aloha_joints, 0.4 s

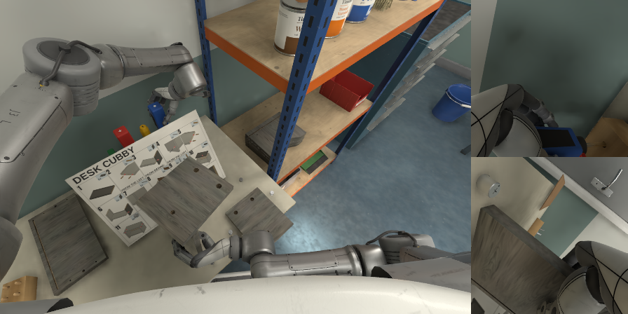R joints 14 31 -87 112 42 9 -116, 305 136 929, 67 74 -1, -74 67 1, 11, tips 16 34 134, 25 61 135, 6 61 135, -11 59 131. L joints 82 23 -101 47 -119 85 -107, 727 218 990, -31 45 -84, -82 -57 0, 35, tips 14 -22 134, 26 -73 135, 6 -73 135, -12 -74 131. Torso joints 898. Base. Head -5 56. Camera 128 -6 1585, 55 -5 -83, -9 -100 0
[1.428, 0.401, -1.764, 0.823, -2.083, 1.484, -1.863, 0.34, 0.014, -0.022, 0.134, 0.026, -0.073, 0.135, 0.006, -0.073, 0.135, -0.012, -0.074, 0.131, 0.249, 0.536, -1.510, 1.952, 0.741, 0.166, -2.025, 0.11, 0.016, 0.034, 0.134, 0.025, 0.061, 0.135, 0.006, 0.061, 0.135, -0.011, 0.059, 0.131, 0.898, 0.000, 0.000, 0.000, -0.089, 0.976]

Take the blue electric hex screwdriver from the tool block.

[1.530, 0.487, -1.751, 0.952, -2.035, 1.564, -1.874, 0.19, 0.023, -0.082, 0.102, 0.021, -0.038, 0.119, 0.006, -0.054, 0.127, -0.012, -0.064, 0.129, 0.243, 0.536, -1.505, 1.954, 0.737, 0.156, -2.030, 0.01, 0.020, 0.090, 0.099, 0.018, 0.027, 0.114, 0.006, 0.047, 0.128, -0.011, 0.051, 0.127, 0.898, 0.000, 0.000, 0.000, -0.088, 0.976]
